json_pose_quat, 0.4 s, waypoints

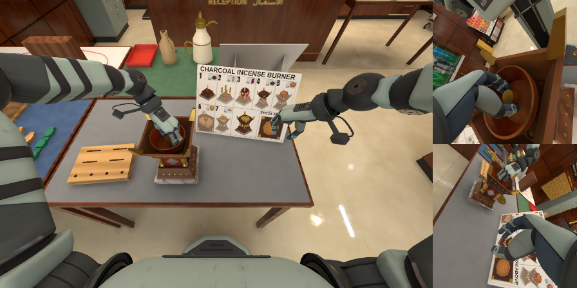R 428 -192 269, -1 -1 -100, 50 86 -1, 26, tips 13 20 104, 20 58 105, 6 58 105, -8 34 55. L 465 157 193, 1 0 -100, 57 82 0, 31, tips 12 -16 105, 20 -60 106, 5 -58 104, -8 -35 48. Base. Head 0 55. Camera 127 1 656, 57 0 -82, 0 -100 0
{"right": {"position": [0.428, -0.192, 0.269], "rotation": [0.002, -0.261, -0.965, 0.004], "gripper": 0.026, "thumb": [0.013, 0.020, 0.104], "index": [0.020, 0.058, 0.105], "middle": [0.006, 0.058, 0.105], "ring": [-0.008, 0.034, 0.055]}, "left": {"position": [0.465, 0.157, 0.193], "rotation": [0.003, 0.298, 0.955, 0.002], "gripper": 0.031, "thumb": [0.012, -0.016, 0.105], "index": [0.020, -0.060, 0.106], "middle": [0.005, -0.058, 0.104], "ring": [-0.008, -0.035, 0.048]}, "base": [0.000, 0.000, 0.000], "head": [0.002, 0.966]}

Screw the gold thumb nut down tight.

{"right": {"position": [0.427, -0.192, 0.269], "rotation": [0.002, -0.255, -0.967, 0.004], "thumb": [0.012, 0.020, 0.104], "middle": [0.005, 0.058, 0.105]}, "left": {"position": [0.465, 0.159, 0.193], "rotation": [0.004, -0.185, 0.983, 0.003], "gripper": 0.034, "thumb": [0.013, -0.015, 0.104], "index": [0.020, -0.063, 0.105], "middle": [0.006, -0.063, 0.105], "ring": [-0.008, -0.034, 0.055]}, "head": [0.000, 0.965]}
